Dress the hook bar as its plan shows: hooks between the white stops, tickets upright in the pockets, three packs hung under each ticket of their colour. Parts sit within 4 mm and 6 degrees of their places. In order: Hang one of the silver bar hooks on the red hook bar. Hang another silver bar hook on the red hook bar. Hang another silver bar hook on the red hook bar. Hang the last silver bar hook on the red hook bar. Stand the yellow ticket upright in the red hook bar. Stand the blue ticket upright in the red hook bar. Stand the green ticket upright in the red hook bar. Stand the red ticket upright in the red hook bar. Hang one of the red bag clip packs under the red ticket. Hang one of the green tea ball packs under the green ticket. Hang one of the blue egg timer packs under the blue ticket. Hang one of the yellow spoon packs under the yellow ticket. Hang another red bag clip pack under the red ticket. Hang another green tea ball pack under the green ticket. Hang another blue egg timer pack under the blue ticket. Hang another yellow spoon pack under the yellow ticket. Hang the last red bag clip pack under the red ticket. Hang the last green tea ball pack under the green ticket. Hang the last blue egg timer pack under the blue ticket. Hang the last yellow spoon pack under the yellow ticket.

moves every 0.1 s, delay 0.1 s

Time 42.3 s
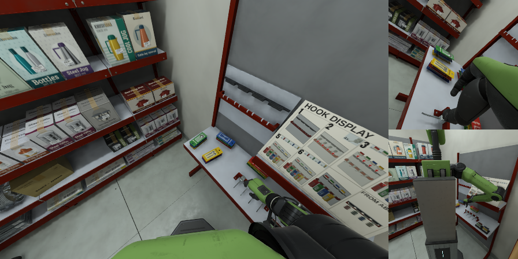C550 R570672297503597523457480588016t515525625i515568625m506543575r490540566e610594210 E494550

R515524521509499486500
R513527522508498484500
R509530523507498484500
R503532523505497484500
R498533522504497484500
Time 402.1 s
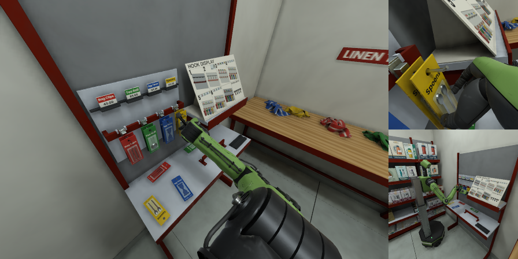C538 R487607395443561555570501572029t514516624i514575626m507544563r490542556e552614318 E456538

Rt500498500i500504500m500500502r500500502
Rt501500500m500500506r500499505
Rt500499500i500504500m500500507r500499507
R502497497t500495500i500506500m500500506
R505493493501501499500t500495500m499500505r500500505
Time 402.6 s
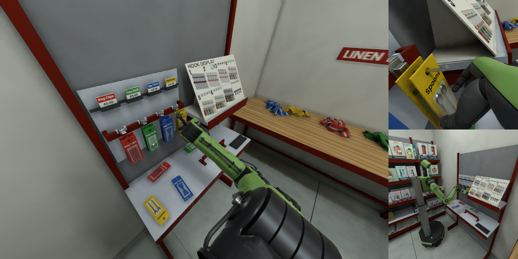C538 R487607395443561555570501572033t515513624i515580626m507544569r490541562e553614318 E456538

R510489489502502499500m499500504
R514487485502503498500
R517492479501502494500
R518501475500500490500
R517515475497497486500
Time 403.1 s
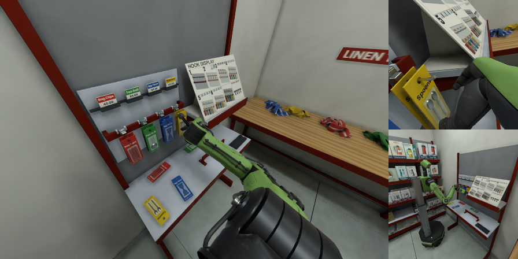C538 R495603385450564558572493569040t515509624i514584626m506544574r490541565e562609317 E456538

R516527477494496483500
R517535480492495482500
R518539482491494481500
R519540483490494481500
R520540484490495482500
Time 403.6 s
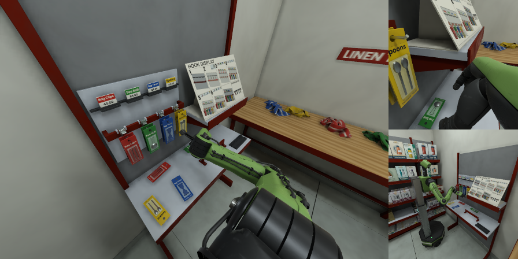C538 R504619375468583546562481577040t515509624i514584626m506544574r490541565e572609311 E456538

R521540484489495482500
R522538484489495482500
R524537483489495482500
R526536482489495483500
R526534482489495484500
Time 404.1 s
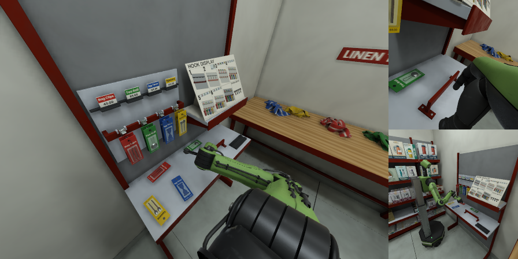C538 R518640366494596526547479586040t515509624i514584626m506544574r490541565e579609304 E456538

R525531482489495485500
R522527484490496487500
R519522487492497489500
R514515490494497492500
R509510493496498495500
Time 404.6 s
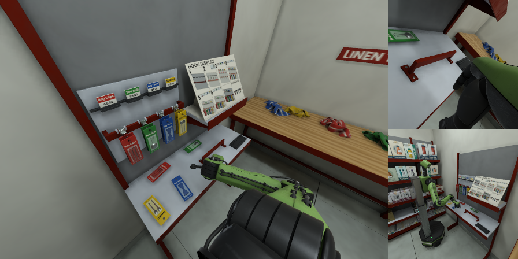C538 R531655357516598510536485592040t515509624i514584626m506544574r490541565e583609298 E456538

R505505496
R501501499499500499500
hold
hold
hold
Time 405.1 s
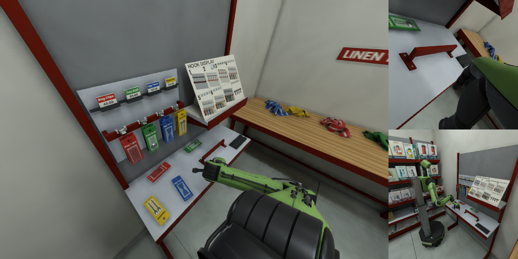C538 R533656356520598507534486593040t515509624i514584626m506544574r490541565e583609298 E456538

R500500499 B499500505
B498500514
B497500526
B497500536
R499499501 B496500546
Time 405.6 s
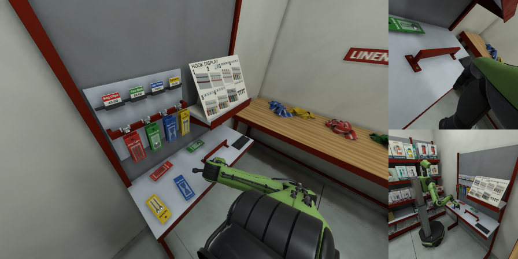C538 R533656356519598507534486593040t515509624i514584626m506544574r490541565e582609299 E456538

B494500554
R499500500 B493500561
B492500568
B492499574
B491499579
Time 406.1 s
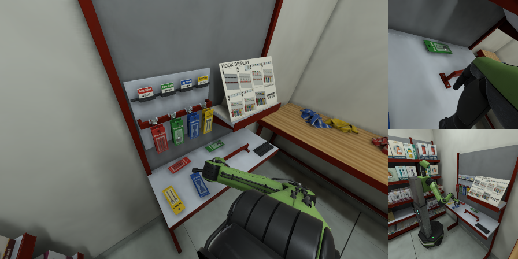C538 R532656356519598507534486593040t515509624i514584626m506544574r490541565e581609299 E456538

B491499581
R499499500 B491499582
B491499582
B491499581
B491499578
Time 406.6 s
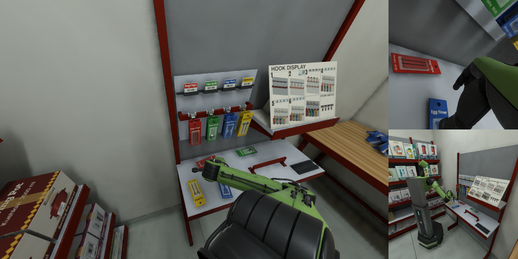C538 R532656356520598507534486593040t515509624i514584626m506544574r490541565e580609299 E456538

B492499574
B492499569
B493500562
B494500555
R501500500 B495500546
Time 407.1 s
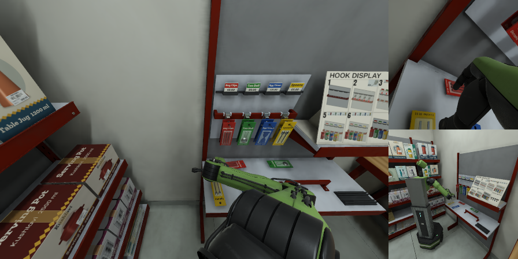C538 R532656356520598507534486593040t515509624i514584626m506544574r490541565e581609299 E456538

B496500537
R501501499 B497500527
B498500516
R501500499
hold
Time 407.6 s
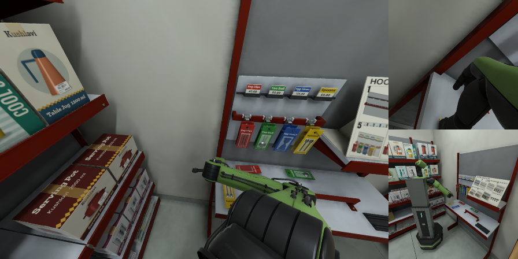C538 R533656356520598507534486593040t515509624i514584626m506544574r490541565e583609298 E456538

R500500500
hold
hold
R500500500
R503501501499499498500
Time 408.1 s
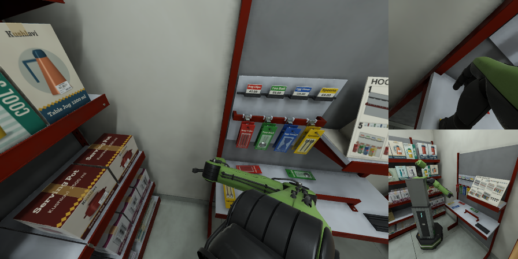C538 R533656356520598507534486593040t515509624i514584626m506544574r490541565e583609298 E456538

R508504503499498496500
R516507507498496492500
R523511511496495488500
R530513514495494485500
R536513516494493484500
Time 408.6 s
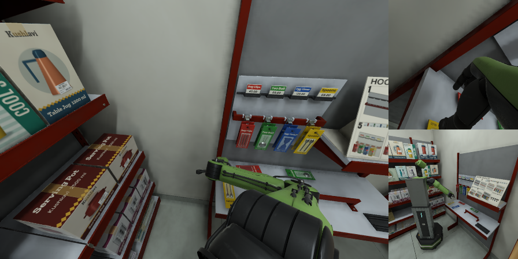C538 R543661360535593504525487596040t515509624i514584626m506544574r490541565e585606299 E456538

R540513518494491483500
R543512519493491483500
R543511519493492483500
R541510518494493485500
R537508517495494488500
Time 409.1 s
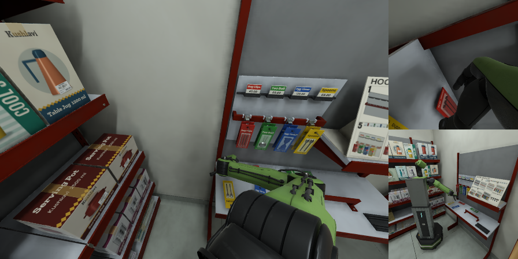C538 R566667370562579500507494600040t515509624i514584626m506544574r490541565e588600302 E456538

R531507514496495491500
R523504511497496494500
R515502508499497497500
R507501505500499499500
R503500501
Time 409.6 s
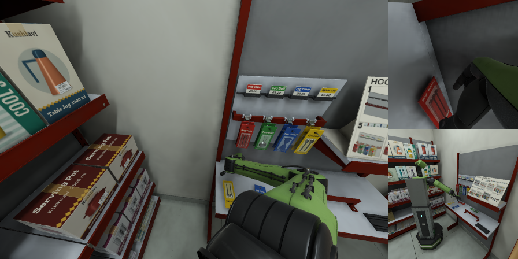C538 R578669375569572501500499600040t515509624i514584626m506544574r490541565e589597303 E456538

R500499500500500500500
hold
R500500500
R503503499
R507507499500500501500
R510510500
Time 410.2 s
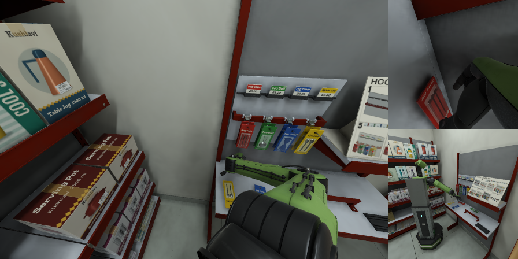C538 R579670375569572501500499600040t515509624i514584626m506544574r490541565e589597303 E456538

R512512500499500502500
R510511499
R507508499
R505505500
R504504501500500500500
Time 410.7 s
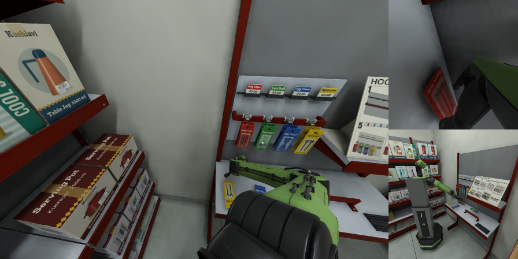C538 R584675375567574500500500600040t515509624i514584626m506544574r490541565e589598301 E456538

hold
R501501500500500500500
hold
Rt500506500i500496500
hold
hold
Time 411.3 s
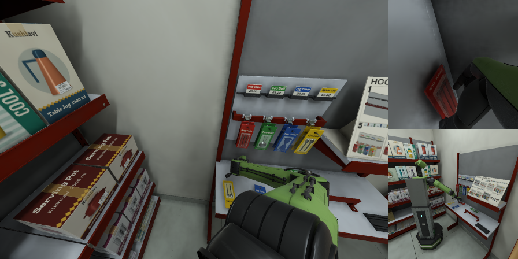C538 R585676375567574499500500600036t515512624i515582626m506544574r490541565e589598301 E456538

Rt500504500i500495500
hold
Rt500503500i500494500
Rt501504500i501494500
Ri501493500
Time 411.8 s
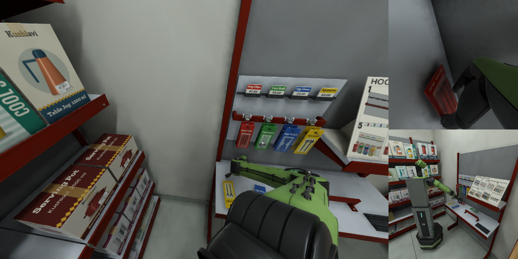C538 R585676375567574500500500600028t514517624i515576626m506543574r490541565e589598301 E456538

Rt500504500i500493500
Rt500503499i500495499
Rt501508499i501491498m500500498r500500498
Rt501509499i501491498m501500497r500500497
Rt501506499i501495499
Rt500504499i500496499m500500497r500500497
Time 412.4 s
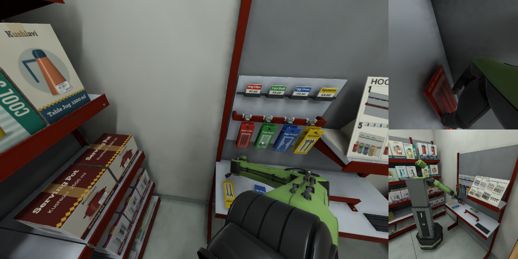C538 R585676375567574500500500600025t515518624i515573626m507544571r490541563e589598301 E456538

Rm500500497r500500497
Rr500501498
Rt501506499i501495499m500500498
Rt501507499i501494499r500501499
Rt500508499i501492499m500501498r500501498
R499499500t500508499i501491499m500501497r500501497
Rt500509499i501490498
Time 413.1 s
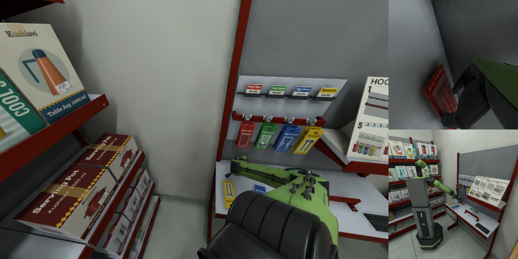C538 R584676375567574500500500600026t515518624i515573625m506544566r490542558e589598301 E456538

Rt500510499m500500497r500500498
Ri501490498r500500499
Rt501510499
R500499500
R500495500501500499500t501508499i501492499m500501500r500501499
R498490499502499499500t501505499i501495499r500501500
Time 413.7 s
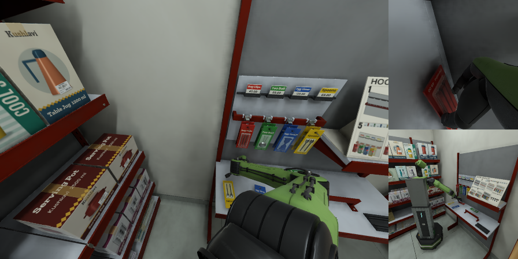C538 R584675375567574500500500600026t515518624i515573625m506545563r490543556e590598301 E456538

R493485498502497498500t501504500i501496500m500500502r500499502
R486483497501495498500t500504500m500499503
R474485495500490500500t500505499i500494499m500499503r500499502
R464489492498486502500t500504499i500495499
R458493490496483503500m500500501r500500501
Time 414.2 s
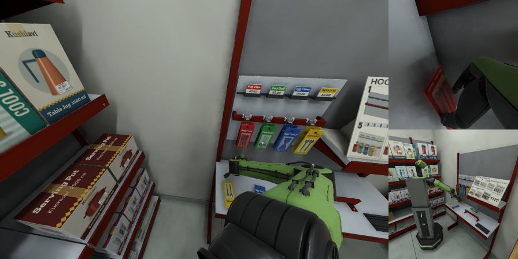C538 R576668374567573509489499599026t515518624i515573625m506544566r490542558e593590304 E456538

R454496489495481504500t500506499i501495499
R453498487494479505500t500507499i501494499
R453498486495479506500t500508499i501493499m500500499r500500499
R453498484495479506500t501509499i501491499m500500498
R454497483496478506500t501510499i501490498m500500497r500501498
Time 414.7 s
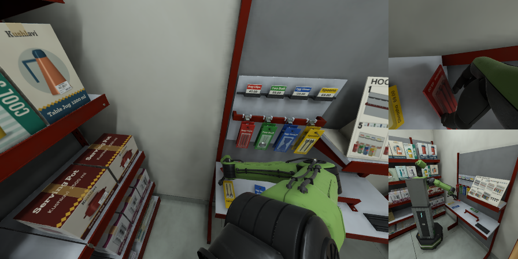C538 R551666368555580524454505589026t515518624i515573625m506544566r490542559e593588304 E456538

R456496482497478506500m500501498r500501498
R457495481497478506500m500501498
R458494480498479507500
R458492479499478507500
R459490478500478507500
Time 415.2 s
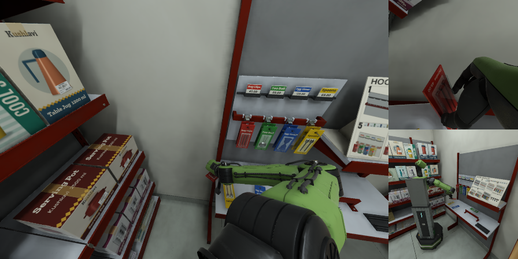C538 R527663359533586538422502563026t515518624i515573625m506545563r490543556e594589303 E456538

R460489478501478507500
R461487477502478508500
R463485476503479508500
R464483476504479508500
R465481476505479509500
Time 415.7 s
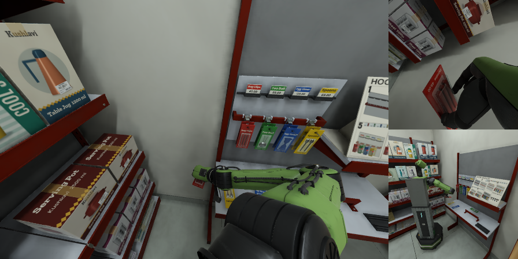C538 R505657347504587549404489527026t515518624i515573625m506545563r490543556e594591300 E456538

R466479475506479510500
R468478475507480510500
R470476475508481511500
R473474476509482511500
R475473476510483511500
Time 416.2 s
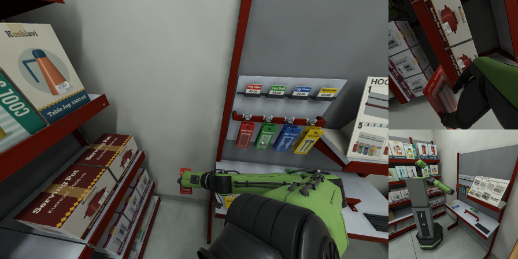C538 R487644334469577555405470489026t515518624i515573625m506545563r490543556e594594298 E456538

R478473477510484512500
R482476480509487511500
R486479484508490509500
R491484489506493507500
R494489492504495505500
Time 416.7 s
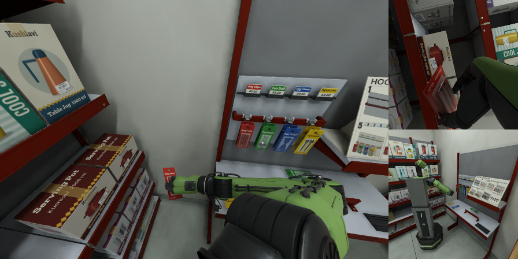C538 R476631323443560557418458461026t515518624i515573625m506545563r490543556e594596295 E456538

R497495496
hold
R499500500500499500500
hold
hold
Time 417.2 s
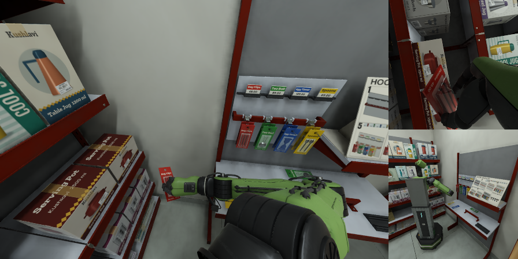C538 R475629322439556556421457457026t515518624i515573625m506545563r490543556e594596295 E456538

hold
B501500494
B503500483
B505500469
B506500457
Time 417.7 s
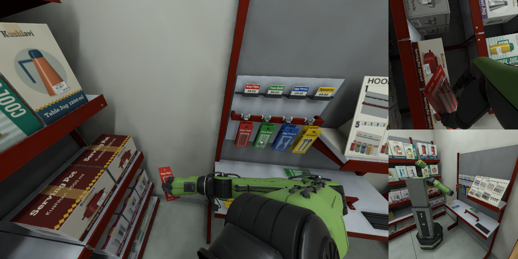C538 R475629322439556556421457457026t515518624i515573625m506545563r490543556e595596294 E456538

B508500446
R501500500500501500500 B509499438
B511499430
B512499425
B512499423
